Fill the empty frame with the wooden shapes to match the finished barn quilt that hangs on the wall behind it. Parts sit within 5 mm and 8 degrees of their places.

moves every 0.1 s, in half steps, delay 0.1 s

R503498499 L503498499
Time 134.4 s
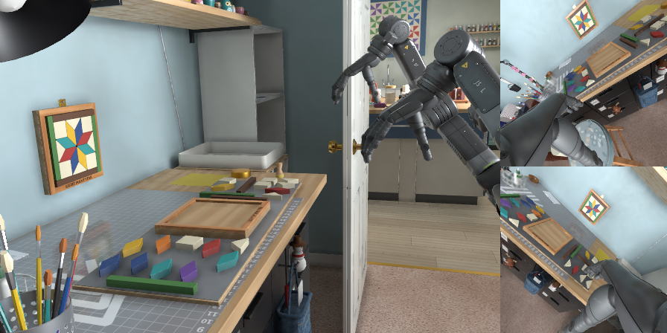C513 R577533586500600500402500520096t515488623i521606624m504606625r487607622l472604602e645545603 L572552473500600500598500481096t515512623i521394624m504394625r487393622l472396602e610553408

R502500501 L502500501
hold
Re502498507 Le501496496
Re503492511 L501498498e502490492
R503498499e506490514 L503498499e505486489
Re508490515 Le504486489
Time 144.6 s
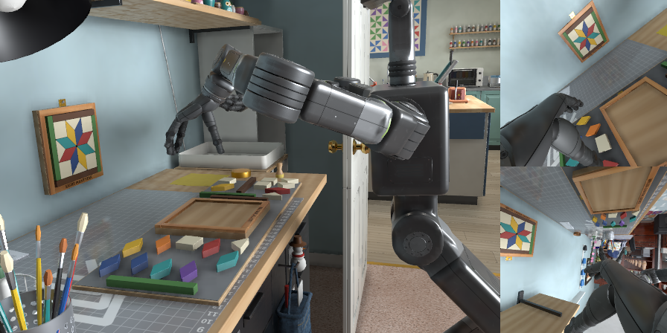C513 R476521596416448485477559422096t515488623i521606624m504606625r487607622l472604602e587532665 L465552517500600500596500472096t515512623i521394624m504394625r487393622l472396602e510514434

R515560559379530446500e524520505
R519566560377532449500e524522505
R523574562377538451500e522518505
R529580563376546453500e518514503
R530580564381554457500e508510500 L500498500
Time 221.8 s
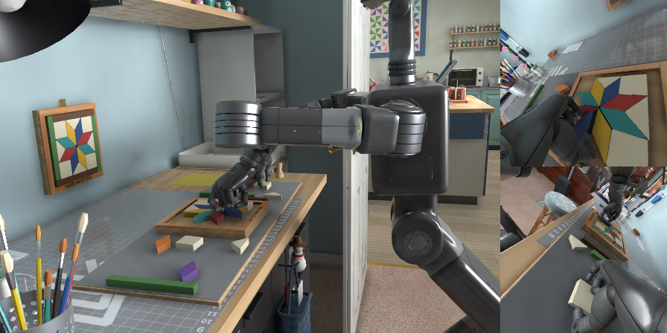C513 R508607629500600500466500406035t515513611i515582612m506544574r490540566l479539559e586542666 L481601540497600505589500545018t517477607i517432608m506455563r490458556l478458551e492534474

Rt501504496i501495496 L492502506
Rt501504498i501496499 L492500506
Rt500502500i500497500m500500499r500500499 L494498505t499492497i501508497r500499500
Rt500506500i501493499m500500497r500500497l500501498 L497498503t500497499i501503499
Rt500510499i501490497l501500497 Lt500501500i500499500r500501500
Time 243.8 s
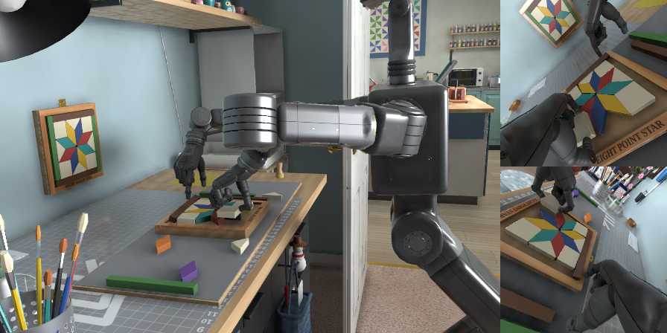C513 R453597588505599511460512409057t515497624i515597626m506543574r490540566l479539560e532547623 L482598531499600497596500471028t516482607i516423608m506454563r490457556l478458551e498529448

R509500499
R513500498
R516498496
R516498496
hold
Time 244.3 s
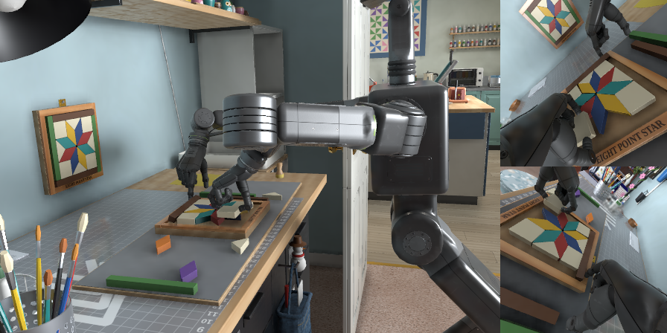C513 R455598588505599511460512409057t515497624i515597626m506543574r490540566l479539560e534548626 L482598531499600497596500471028t516482607i516423608m506454563r490457556l478458551e498529448

hold
R499496502
R495494503
R493484502
R497476503
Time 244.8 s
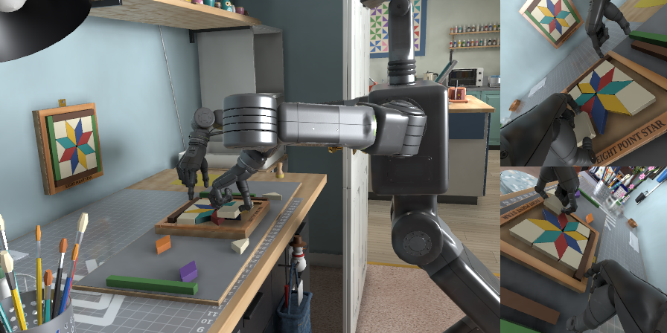C513 R455597588505599511460512409057t515497624i515597626m506543574r490540566l479539560e534548626 L482598531499600497596500471028t516482607i516423608m506454563r490457556l478458551e498529448

R502472513
R512472529
R527480561e526488544
R540490588e539492562
R547500605
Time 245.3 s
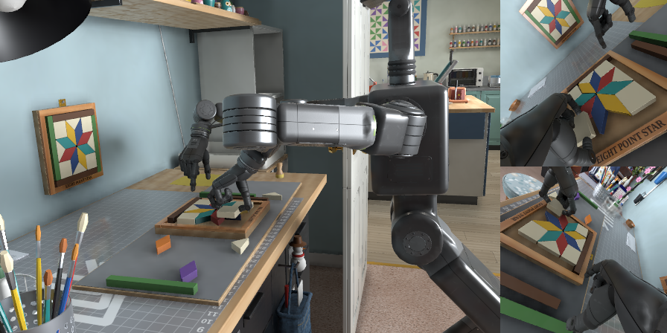C513 R458592596505599511460512409057t515498624i515597626m506543574r490540566l479539560e536546629 L482598530499600497596500471028t516482607i516423608m506454563r490457556l478458551e498529448

R545504598
R533512571
R519522539
R508520515
R503510505
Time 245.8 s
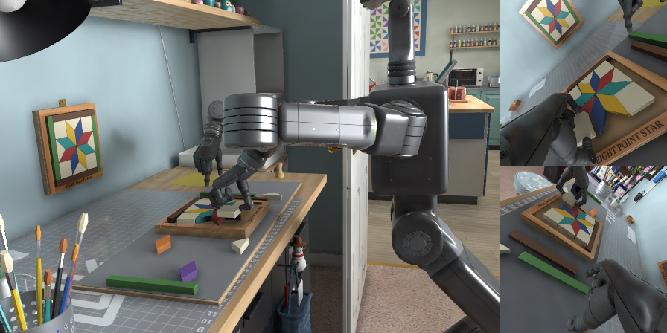C513 R465595614505599511460512409057t515497624i515597626m506543574r490540566l479539560e545547642 L482598531499600497596500471028t516482607i516423608m506454563r490457556l478458551e498529448

hold
hold
hold
R503506499 L507502498503498499500
R503516499 L509504497505496497500
R503524499 L508506496
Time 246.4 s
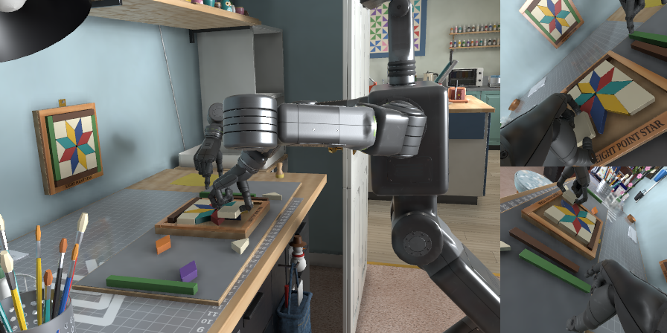C513 R465597614505599511460512409057t515497624i515597626m506543574r490540566l479539560e546548642 L483598531500600498596500472028t516482607i516423608m506454563r490457556l478458551e498529448

R501524498 L504504499
R501520498 L503510499502500501500
R502514501 L502514501
R505504510 L503512499
R509500518 L502504501
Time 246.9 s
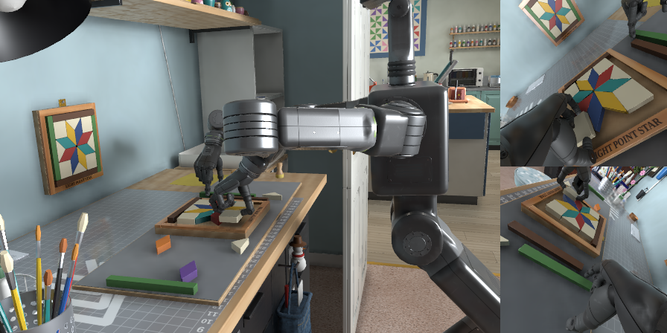C513 R465603614505599511460512409057t515497624i515597626m506543574r490540566l479539560e546551641 L483601530500600500596500473028t516482607i516423608m506454563r490457556l478458551e498532447

R510498522 L497498501
R509498519 L494498505
R505496512 L494500506
R502492501 L496500505t501491498i501509498
R501482496 Lt500497499i500503499
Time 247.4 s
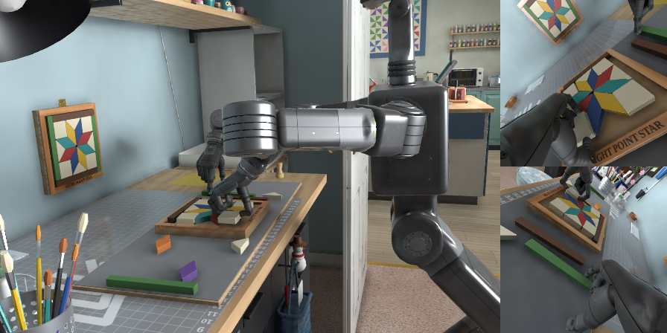C513 R467603618505599511460512409057t515497624i515597626m506543574r490540566l479539560e547552643 L482602531500600500596500473028t516482607i516423608m506454563r490457556l478458551e498532448

R502474494t500502500i500498500e498482499 L500498500t500501500i500499500
R507474492t500506499i500493498 L500496500i500499500
R515478486497500501500t500510494i500489492 Lt500502501i500499501
R520488481495500503500t500512487i500488487 L503494499t499503502i499498502
R521492479495500503500t500512484i501489485 L503490497t500497499i500502500m500502512r500503510l501503509
